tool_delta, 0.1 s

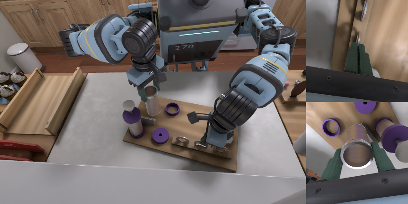R -50 442 407, 2 100 1, -70 2 -71, 52. L 122 560 278, -23 97 7, 32 1 95, 1. Base. Camera 628, -7 77 64, 100 9 0

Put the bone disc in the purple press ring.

R500500500500500500488 L506502482500500499499 B500500500
